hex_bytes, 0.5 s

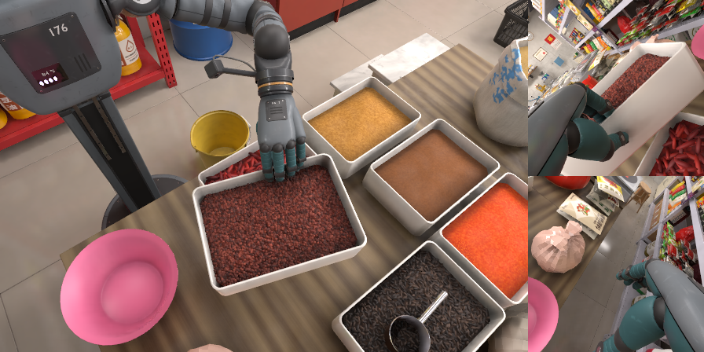R -321 382 59, 0 100 0, 59 0 -81, 96, tips 15 -12 123, 21 106 124, 4 106 125, -13 107 122, -28 104 102. L 27 518 323, 10 94 -33, -2 34 94, 0, tips 18 -40 124, 22 -55 125, 5 -52 125, -13 -49 121, -26 -51 109. Camera 695, 2 85 52, 100 -2 0

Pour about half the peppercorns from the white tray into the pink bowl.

7FF806803800800800000800800800800800800800800800800800800800800800A3D6B65875906DBB0CFFF7F48028018008008008008008008008008007F97EE7FE
